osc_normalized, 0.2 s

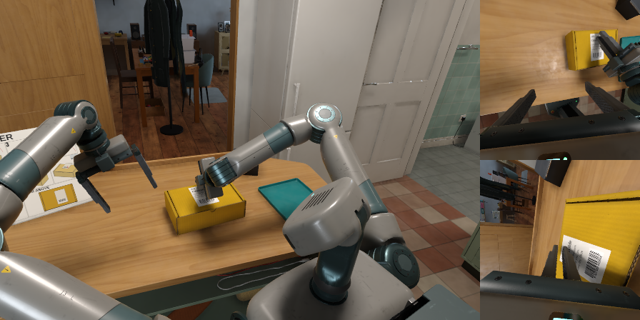R 688 -32 996, 77 -8 -64, -63 6 -77, 13. L 572 231 1110, -4 -34 -94, -9 -94 34, 128. Base. Camera -177 358 1631, 73 -47 -49, -52 -85 5

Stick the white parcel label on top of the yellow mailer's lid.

[-0.147, 0.007, 0.019, 0.000, 0.000, 0.000, 0.79, 0.004, 0.000, -0.002, 0.000, 0.000, 0.000, -1.00, 0.000, 0.000, 0.000]
